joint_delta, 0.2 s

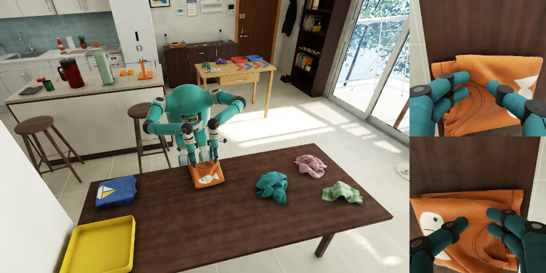R joints 115 43 -60 75 75 -92 -125, 658 -63 69, 25 6 -97, -97 0 -25, 23, tips 0 -21 146, 12 19 147, -12 20 147. L joints 131 49 -88 77 -85 76 57, 655 73 73, 24 -5 -97, 97 0 24, 22, tips 0 20 146, 12 -19 146, -12 -19 146. Torso joints 314. Base. Camera 1633 -153 959, -81 14 -58, 20 98 -5

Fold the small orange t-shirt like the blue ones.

R502474496427506506456499t500500500i500501500m500499500 L485469503426516508452500t500500500i500499500m500499501
